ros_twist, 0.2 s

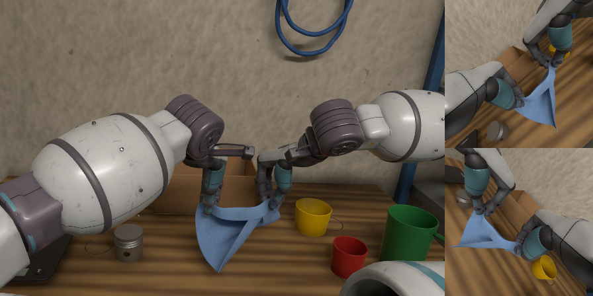R 607 214 1045, 7 1 -100, 89 45 6, 0, tips 22 51 152, 29 71 154, 6 70 153. L 587 356 1048, 6 -1 -100, -97 23 -6, 0, tips 21 -47 155, 30 -65 156, 6 -63 154. Camera -117 417 1447, 93 -11 -35, -9 -99 7

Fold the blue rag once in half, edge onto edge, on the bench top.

right_twist: {linear: {x: -0.064, y: -0.002, z: 0.161}, angular: {x: 0.00, y: 0.00, z: 0.00}}
right_gripper: {position: 0.000}
right_thumb: {thumb_x: -0.001, thumb_y: 0.007, thumb_z: -0.003}
right_index: {index_x: 0.000, index_y: 0.000, index_z: 0.000}
right_middle: {middle_x: 0.000, middle_y: -0.003, middle_z: -0.005}
left_twist: {linear: {x: -0.068, y: 0.008, z: 0.151}, angular: {x: 0.02, y: -0.05, z: 0.00}}
left_gripper: {position: 0.000}
left_thumb: {thumb_x: 0.000, thumb_y: 0.000, thumb_z: 0.000}
left_index: {index_x: 0.000, index_y: 0.000, index_z: 0.000}
left_middle: {middle_x: 0.000, middle_y: 0.000, middle_z: 0.000}
